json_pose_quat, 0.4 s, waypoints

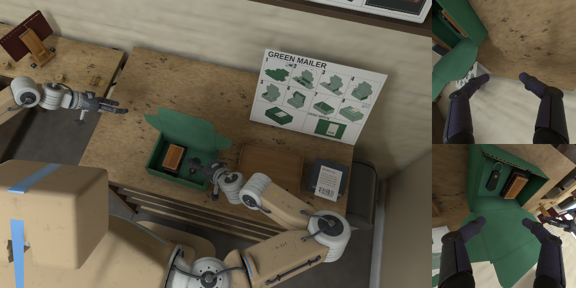R 388 -143 1019, 45 57 -68, -37 82 43, 66, tips 0 -42 146, 0 41 147. L 502 202 1020, 41 -61 -68, 44 78 -43, 54, tips 0 36 146, 0 -35 147. Base. Camera 21 -300 2073, 38 11 -92, 28 -96 0
{"right": {"position": [0.388, -0.143, 1.019], "rotation": [0.286, -0.119, 0.910, 0.276], "gripper": 0.066, "thumb": [0.000, -0.042, 0.146], "index": [0.000, 0.041, 0.147]}, "left": {"position": [0.502, 0.202, 1.020], "rotation": [0.277, 0.157, 0.903, -0.289], "gripper": 0.054, "thumb": [0.000, 0.036, 0.146], "index": [0.000, -0.035, 0.147]}, "base": [0.000, 0.000, 0.000]}

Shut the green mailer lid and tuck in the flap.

{"right": {"position": [0.389, -0.143, 1.019], "index": [0.000, 0.042, 0.147]}, "left": {"position": [0.502, 0.203, 1.019]}, "base": [-0.018, -0.037, 0.000]}
